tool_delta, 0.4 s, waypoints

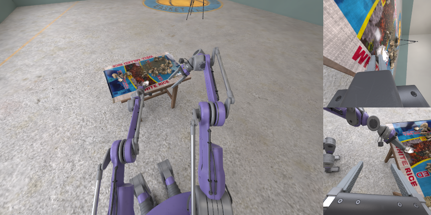R 71 534 613, -68 72 -14, -20 1 98, 80. L -153 697 743, 10 43 90, 5 -90 43, 7. Camera 722, 0 81 59, 100 0 0

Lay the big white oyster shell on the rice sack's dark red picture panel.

L499512495500500500527
